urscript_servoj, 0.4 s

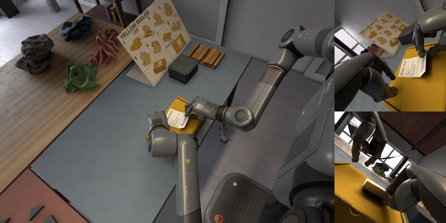R joints 31 52 -90 118 -47 -78 111, 458 -63 102, 61 4 -79, 79 5 62, 0, tips 17 35 123, 23 46 123, 6 47 125, -14 43 56. L joints 12 41 -41 125 26 -54 17, 501 51 123, 16 -14 -98, -72 66 -21, 7, tips 16 -30 124, 25 -62 125, 6 -44 75, -13 -40 67. Torso joints 731. Base. Camera 230 311 794, 37 -41 -83, -83 -55 -10
servoj([0.5418, 0.9030, -1.5768, 2.0681, -0.8136, -1.3639, 1.9340]) # right
rq_move(255) # right
set_thumb([0.017, 0.035, 0.123]) # right
set_index([0.023, 0.046, 0.123]) # right
set_middle([0.006, 0.047, 0.125]) # right
set_ring([-0.014, 0.043, 0.056]) # right
servoj([0.2158, 0.7171, -0.7141, 2.1739, 0.4566, -0.9383, 0.2995]) # left
rq_move(237) # left
set_thumb([0.016, -0.030, 0.124]) # left
set_index([0.025, -0.062, 0.125]) # left
set_middle([0.006, -0.044, 0.075]) # left
set_ring([-0.013, -0.040, 0.067]) # left
set_torso([0.731])
set_base([0.000, 0.000, 0.0000])

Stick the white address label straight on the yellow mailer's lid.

servoj([0.5389, 0.8655, -1.5882, 2.0625, -0.8021, -1.4362, 1.9202]) # right
set_thumb([0.019, 0.050, 0.118]) # right
set_index([0.022, 0.036, 0.118]) # right
set_middle([0.006, 0.041, 0.122]) # right
set_ring([-0.013, 0.043, 0.057]) # right
servoj([0.2151, 0.7168, -0.7146, 2.1734, 0.4556, -0.9373, 0.2993]) # left
rq_move(236) # left
set_index([0.024, -0.063, 0.124]) # left
set_base([0.000, 0.000, -0.0002])
